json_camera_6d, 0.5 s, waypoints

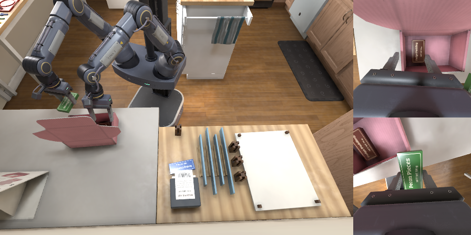R -535 -83 860, -1 51 86, -98 -17 9, 54. L -347 5 821, -2 78 63, -100 -2 -2, 71. Base. Camera 839, 2 -51 -86
{"right": {"position": [-0.535, -0.083, 0.860], "rotation": [-0.190, 0.844, -0.502, -0.982, -0.169, 0.087], "gripper": 0.054}, "left": {"position": [-0.347, 0.005, 0.821], "rotation": [0.002, 0.627, -0.779, -1.000, -0.017, -0.016], "gripper": 0.071}, "base": [0.000, 0.000, 0.000]}

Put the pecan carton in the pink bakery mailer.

{"right": {"position": [-0.483, 0.005, 0.819], "rotation": [0.040, 0.859, -0.510, -0.999, 0.026, -0.034], "gripper": 0.052}, "left": {"position": [-0.244, -0.021, 0.809], "rotation": [-0.287, 0.579, -0.764, -0.948, -0.286, 0.139], "gripper": 0.068}, "base": [0.000, 0.000, 0.000]}
